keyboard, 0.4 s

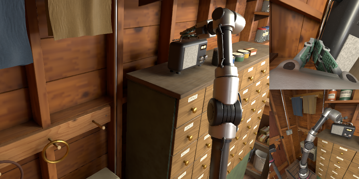R 263 209 1205, -61 35 71, 25 94 -25, 11. Camera 924, 1 39 92, 100 -3 0

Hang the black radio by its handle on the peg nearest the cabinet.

> a63 r4 s68 x11
